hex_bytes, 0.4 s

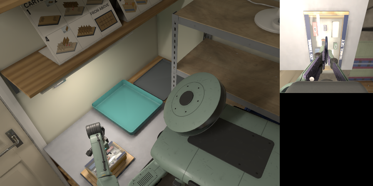R -300 1179 677, 1 100 0, 75 -1 -67, 6. Base. Camera 1300, -6 71 70, 100 9 0

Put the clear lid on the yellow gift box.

7FF80686D800800800FFA800800800
